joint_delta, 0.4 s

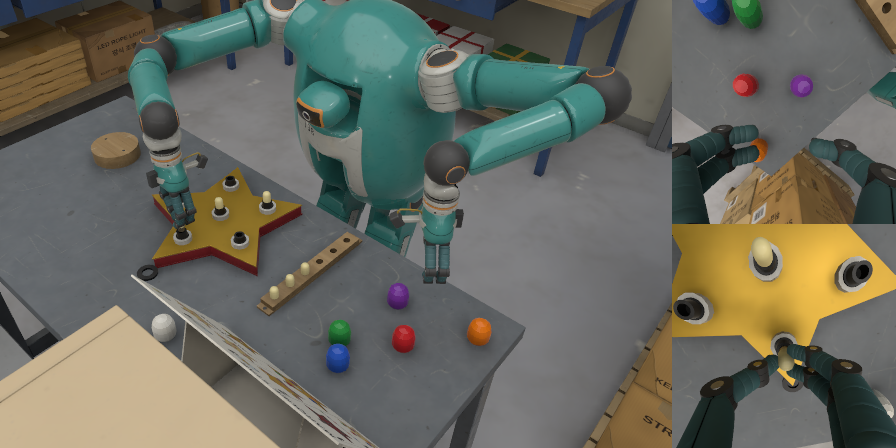R joints 85 41 -65 86 84 -91 -21, 513 -88 90, 3 4 -100, 15 99 4, 6, tips 0 -13 144, 12 11 146, -12 9 146. L joints 88 110 -83 124 -76 78 -109, 319 419 143, -2 0 -100, -77 -64 2, 48, tips 0 33 129, 12 -32 131, -12 -32 131. Torso joints 479. Base. Camera 1048 808 948, -57 -49 -66, -66 75 1

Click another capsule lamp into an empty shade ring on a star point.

R476495493496481525494494t500518491i500485494m500487494 L500498500498500501500500t500500500i500500500 B500500500
